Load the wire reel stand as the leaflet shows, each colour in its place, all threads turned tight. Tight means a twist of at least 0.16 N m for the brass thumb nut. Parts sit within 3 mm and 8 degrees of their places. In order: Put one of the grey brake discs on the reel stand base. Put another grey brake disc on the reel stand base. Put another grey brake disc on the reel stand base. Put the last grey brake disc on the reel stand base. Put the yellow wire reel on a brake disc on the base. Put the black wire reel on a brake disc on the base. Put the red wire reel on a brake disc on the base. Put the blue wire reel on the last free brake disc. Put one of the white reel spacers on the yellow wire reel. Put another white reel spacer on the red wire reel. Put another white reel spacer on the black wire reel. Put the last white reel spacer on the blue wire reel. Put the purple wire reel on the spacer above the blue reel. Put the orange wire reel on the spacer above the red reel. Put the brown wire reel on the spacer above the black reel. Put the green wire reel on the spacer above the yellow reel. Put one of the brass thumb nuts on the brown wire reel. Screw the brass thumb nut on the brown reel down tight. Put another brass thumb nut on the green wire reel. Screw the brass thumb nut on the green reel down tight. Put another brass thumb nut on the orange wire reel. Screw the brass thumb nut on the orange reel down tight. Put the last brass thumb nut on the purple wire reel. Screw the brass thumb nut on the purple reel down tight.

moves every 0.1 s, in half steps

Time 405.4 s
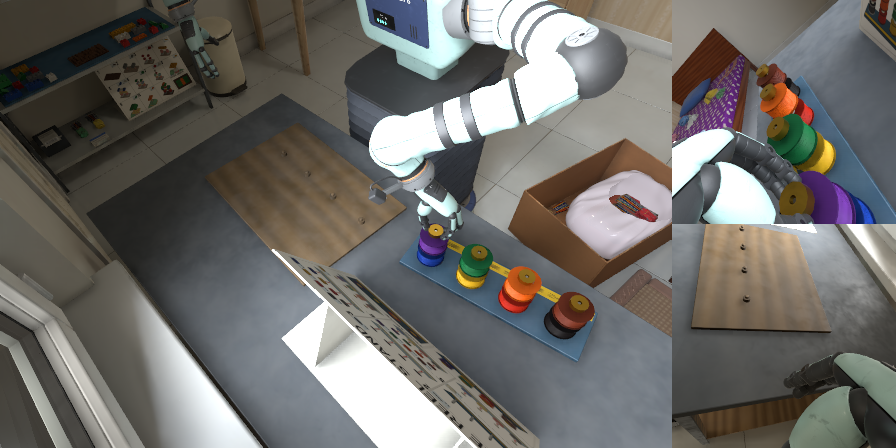C553 R411644507531589533502534406081t513490603i518589604m503590605e428597580 L537658369500600500413500550020t512477604i521443606m506444605e582581381

L503496500500598500500
L503496498500596500500
L503498498500596500500
L503498500500598500500
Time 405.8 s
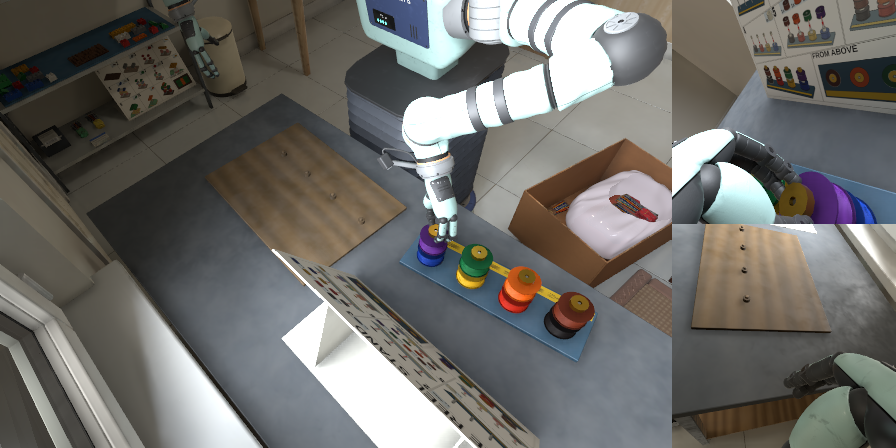C553 R411644507531589533502534406081t513490603i518589604m503590605e428597580 L537658369501600500472500596021t512477604i521444606m506445605e596579385

L502496499501598502500
L502498499501598502500
L502498499501598502500
L502498499501596502500
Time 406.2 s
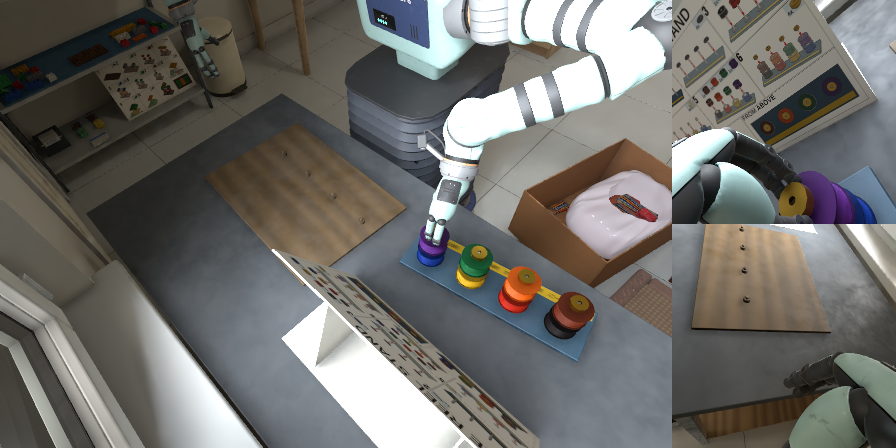C553 R411644507531589533502534406081t513490603i518589604m503590605e428597580 L537658369501600500546499589020t511477604i521444606m506444605e614580394

L503498500501592502500
L503498500501586502500t503488497m500505498
L502496499502558503500t501495499i499503499m500502499
Lt500501500i499500500m500501500
